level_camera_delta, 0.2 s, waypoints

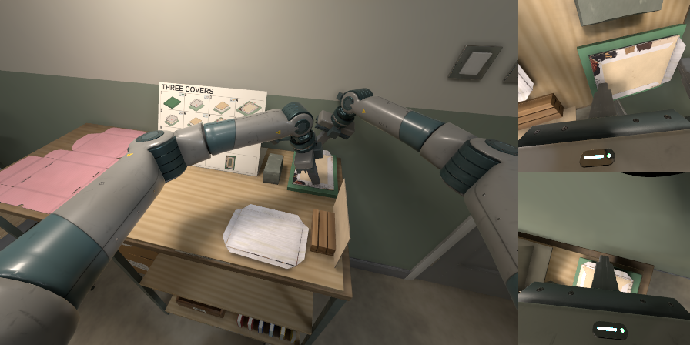R 232 480 716, -25 88 39, 94 32 -11, 0. L 192 483 514, 38 92 11, 24 -21 95, 0. Base. Camera 536, 0 66 75, 100 0 0

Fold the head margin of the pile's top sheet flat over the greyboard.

R499493491500500500500 L500503500500500500500 B500500500
